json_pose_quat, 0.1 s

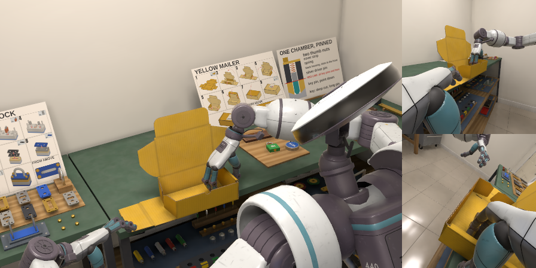R 714 -40 907, -1 -11 -99, 0 99 -11, 56, tips 21 20 153, 30 96 155, 6 96 155. L 544 402 896, -23 -61 -76, -67 66 -32, 119, tips 22 44 130, 30 -160 130, 6 -160 131. Base. Camera -561 690 1849, 80 -40 -45, -47 -88 -5
{"right": {"position": [0.714, -0.040, 0.907], "rotation": [0.006, 0.000, -0.999, 0.054], "gripper": 0.056, "thumb": [0.021, 0.020, 0.153], "index": [0.030, 0.096, 0.155], "middle": [0.006, 0.096, 0.155]}, "left": {"position": [0.544, 0.402, 0.896], "rotation": [0.226, 0.313, -0.884, 0.264], "gripper": 0.119, "thumb": [0.022, 0.044, 0.130], "index": [0.030, -0.160, 0.130], "middle": [0.006, -0.160, 0.131]}, "base": [0.000, 0.000, 0.000]}

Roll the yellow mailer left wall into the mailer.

{"right": {"position": [0.715, -0.041, 0.904], "rotation": [0.005, -0.001, -0.998, 0.059], "gripper": 0.057, "index": [0.029, 0.098, 0.155]}, "left": {"position": [0.541, 0.405, 0.894], "rotation": [0.226, 0.300, -0.889, 0.262]}}
